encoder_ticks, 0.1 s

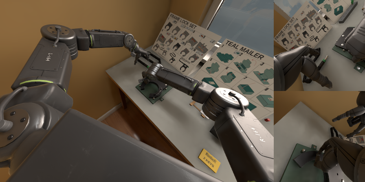R joints 70 -1 -94 69 49 -54 39, 532 147 819, -2 -8 -100, 74 67 -7, 1, tips 15 29 91, 16 47 91, 6 37 57, -8 35 50, -18 34 46. L joints 90 44 -110 75 107 -35 -18, 633 221 892, 0 0 -100, -76 65 0, 81, tips 13 11 103, 20 -89 104, 6 -90 105, -9 -33 55, -18 -33 50. Torso joints 712. Base. Camera 118 30 1368, 49 22 -84, 40 -91 0
2839,2039,984,2837,2609,1435,2487,1,15,29,91,16,47,91,6,37,57,-8,35,50,-18,34,46,3077,2548,792,2898,3262,1653,1849,81,13,11,103,20,-89,104,6,-90,105,-9,-33,55,-18,-33,50,712,0,0,2048

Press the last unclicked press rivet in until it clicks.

2838,2039,982,2836,2607,1436,2487,0,14,29,91,16,47,91,6,37,56,-8,35,50,-18,34,46,3077,2548,793,2898,3263,1653,1848,81,12,11,103,20,-89,104,6,-90,105,-9,-33,55,-18,-33,50,712,0,0,2048
